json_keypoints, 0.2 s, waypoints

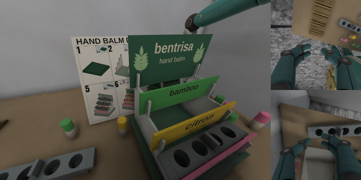R 512 -550 91, 0 1 -100, -100 -6 0, 27, tips 0 -23 146, 12 22 147, -12 22 147. L 270 399 341, 0 1 -100, 3 -100 -1, 26, tips 0 22 145, 12 -21 146, -12 -21 147. Base. Head -30 33. Camera 185 -44 293, 72 -42 -55, -50 -87 0
{"right": {"points": [512.1, -551.3, 210.5, 535.9, -548.5, 90.6, 488.7, -551.5, 90.5], "thumb": [0.0, -22.7, 145.5], "index": [11.5, 21.6, 146.8], "middle": [-11.5, 21.6, 146.8]}, "left": {"points": [270.2, 397.9, 461.4, 270.8, 376.0, 341.2, 269.4, 422.1, 341.6], "thumb": [0.0, 22.0, 145.1], "index": [11.5, -21.3, 146.3], "middle": [-11.5, -21.2, 146.6]}, "base": [0.0, 0.0, 0.000], "head": [-0.522, 0.580]}

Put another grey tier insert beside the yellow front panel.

{"right": {"points": [498.6, -552.8, 222.5, 522.4, -549.9, 102.6, 475.2, -553.0, 102.5], "thumb": [0.0, -23.3, 145.5], "index": [11.5, 21.7, 146.8], "middle": [-11.5, 21.7, 146.8]}, "left": {"points": [270.0, 398.0, 461.5, 270.6, 376.0, 341.3, 269.2, 422.2, 341.7], "thumb": [0.0, 22.1, 145.1], "index": [11.5, -21.2, 146.3], "middle": [-11.5, -22.0, 146.5]}, "base": [-0.2, -0.1, 0.000]}
